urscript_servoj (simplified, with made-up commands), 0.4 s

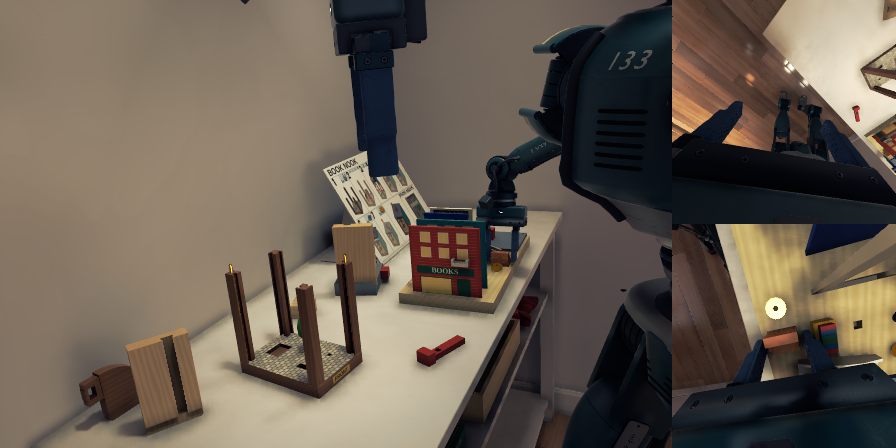R joints 104 135 -129 89 -88 65 -107, 61 -605 47, 10 18 -98, 88 -48 0, 51. L joints 138 44 -111 102 -55 98 -126, 403 205 470, 0 0 -100, 0 -100 0, 110. Torso joints 444. Base. Camera 437 653 540, 1 -96 -28, -99 2 -11
right: servoj([1.8155, 2.3549, -2.2457, 1.5538, -1.5295, 1.1259, -1.8648])
right: rq_move(137)
left: servoj([2.4014, 0.7756, -1.9332, 1.7771, -0.9638, 1.7019, -2.2069])
left: rq_move(0)
set_torso([0.444])
set_base([0.000, 0.000, 0.0000])

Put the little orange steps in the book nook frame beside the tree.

right: servoj([1.8133, 2.3505, -2.2527, 1.5508, -1.5260, 1.1171, -1.8654])
left: servoj([2.4016, 0.7753, -1.9331, 1.7763, -0.9633, 1.7027, -2.2070])
